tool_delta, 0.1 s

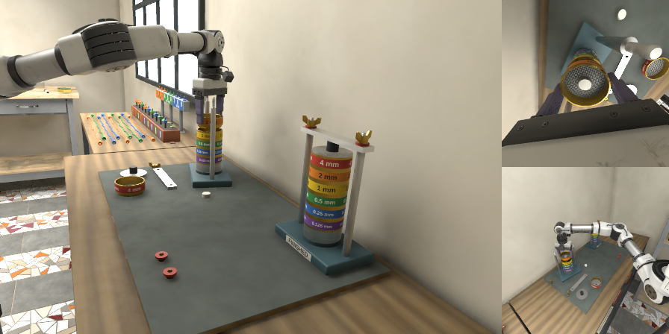R -117 197 1091, 0 100 0, -55 0 -83, 80. Base. Camera 1264, 2 30 95, 100 -5 0

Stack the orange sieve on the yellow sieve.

R500500504500500500490
